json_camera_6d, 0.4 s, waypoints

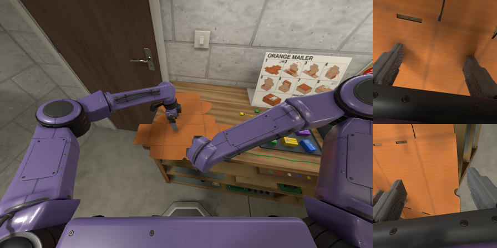R 43 120 542, -3 19 98, -1 98 -19, 94. L -59 -15 697, 14 61 78, 0 -79 61, 93. Base. Head 0 52. Camera 557, 0 -62 -79
{"right": {"position": [0.043, 0.120, 0.542], "rotation": [1.000, 0.014, 0.026, -0.009, 0.983, -0.186], "gripper": 0.094}, "left": {"position": [-0.059, -0.015, 0.697], "rotation": [-0.991, 0.082, 0.109, 0.003, -0.789, 0.614], "gripper": 0.093}, "base": [0.000, 0.000, 0.000], "head": [-0.001, 0.909]}

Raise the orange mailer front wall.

{"right": {"position": [0.038, 0.140, 0.583], "rotation": [1.000, 0.018, 0.022, -0.015, 0.995, -0.102], "gripper": 0.094}, "left": {"position": [-0.060, -0.013, 0.700], "rotation": [-0.990, 0.083, 0.112, 0.003, -0.789, 0.615], "gripper": 0.094}, "base": [0.000, 0.000, 0.001], "head": [0.001, 0.907]}
